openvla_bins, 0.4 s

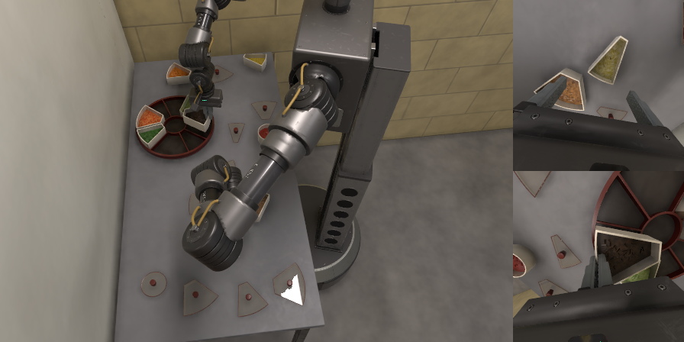R -177 -208 1514, 1 54 84, -99 -8 6, 3. L -70 148 1277, 0 54 84, -94 30 -19, 110. Base. Camera 1257, 0 -54 -84

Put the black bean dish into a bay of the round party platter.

128 144 153 128 128 128 1 128 128 128 128 128 128 255 128 128 128
